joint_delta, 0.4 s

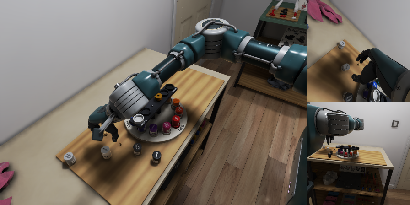R joints 88 15 -97 97 50 -75 82, 563 101 118, 0 -1 -100, 99 13 0, 48, tips 15 16 124, 24 78 125, 6 79 125, -10 41 66, -21 39 59. Torso joints 693. Base. Camera 233 289 609, 42 -57 -71, -82 -58 -1

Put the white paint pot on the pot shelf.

R460467480457459530513499t500500500i500501500m500500500r500500500l500500500 T501 B500500500
